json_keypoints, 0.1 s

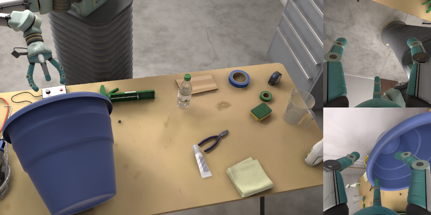R 343 -601 440, 76 -46 -46, -39 24 -89, 91, tips 0 -53 146, 47 27 147, -47 27 147. L 337 218 485, 0 0 -100, 0 -100 0, 142, tips 0 82 147, 71 -41 147, -71 -41 147. Camera 1116 -1144 1421, -30 55 -78, 83 55 6
{"right": {"points": [252.2, -545.1, 495.8, 364.8, -614.3, 489.9, 321.1, -587.3, 391.1], "thumb": [0.0, -53.4, 146.4], "index": [46.6, 27.0, 146.8], "middle": [-46.5, 27.0, 146.8]}, "left": {"points": [336.9, 217.8, 604.6, 336.8, 136.9, 484.5, 336.6, 299.0, 484.7], "thumb": [0.0, 82.0, 146.6], "index": [71.1, -41.0, 146.5], "middle": [-71.1, -41.0, 146.5]}}

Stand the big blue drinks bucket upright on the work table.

{"right": {"points": [257.6, -547.9, 493.1, 369.2, -616.5, 485.0, 327.5, -590.6, 390.6], "thumb": [0.0, -48.4, 146.4], "index": [43.6, 25.0, 146.8], "middle": [-43.5, 25.0, 146.8]}, "left": {"points": [337.2, 217.7, 604.5, 337.1, 136.7, 484.5, 337.0, 298.8, 484.5]}}
